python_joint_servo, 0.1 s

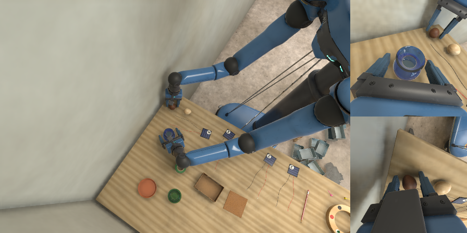R joints -13 32 67 10 -92 106, 628 -52 19, 8 20 -98, -100 5 -7, 54. L joints 10 28 59 55 -80 94, 658 140 34, 29 -76 -58, -93 -36 0, 94. Torso joints 649. Base. Camera 639 447 1162, -2 -34 -94, -100 5 0
right.servo_j([-0.221, 0.557, 1.168, 0.177, -1.599, 1.846])
right.gripper.move(0.054)
left.servo_j([0.182, 0.496, 1.037, 0.955, -1.397, 1.648])
left.gripper.move(0.094)
torso.move(0.649)
base.move(0.000, 0.000, 0.000)

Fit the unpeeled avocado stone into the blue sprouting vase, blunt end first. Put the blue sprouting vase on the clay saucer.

right.servo_j([-0.221, 0.557, 1.166, 0.177, -1.597, 1.846])
right.gripper.move(0.032)
left.gripper.move(0.065)
